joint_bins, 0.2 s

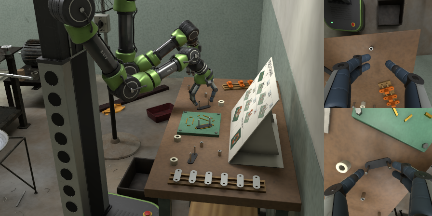R joints -59 22 82 -14 -66 -158, 402 270 36, 0 0 -100, -78 -62 0, 63, tips 0 -40 145, 12 40 146, -12 40 146. L joints 41 -11 133 -29 -93 -140, 292 472 96, 0 0 -100, 1 100 0, 33, tips 0 26 145, 12 -25 147, -12 -25 147. Torso joints 656. Base. Camera 825 -1350 820, -32 84 -44, 94 35 -3

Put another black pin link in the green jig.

128 129 127 127 128 130 105 128 128 128 128 128 128 128 128 128 128 128 128 128 128 128 67 128 128 128 128 128 128 128 128 128 128 128 128 128
